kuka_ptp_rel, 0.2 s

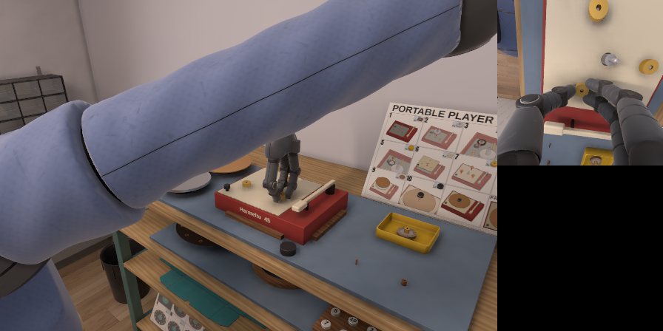R joints 118 38 -113 114 -76 18 158, 695 -185 87, 0 1 -100, 99 11 0, 13, tips 0 -19 176, 15 18 178, -15 16 177. Torso joints 569. Base. Camera 29 -657 506, 69 61 -39, 65 -76 -3

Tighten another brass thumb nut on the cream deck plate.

PTP_REL {A1 0.05, A2 -0.17, A3 -0.11, A4 -0.02, A5 0.03, A6 -0.09, A7 0.74}
GRIP(0.3)
SET_thumb({thumb_x 0.0, thumb_y -1.1, thumb_z 1.2})
SET_index({index_x 0.0, index_y 0.8, index_z 0.9})
SET_middle({middle_x 0.0, middle_y 1.2, middle_z 0.3})
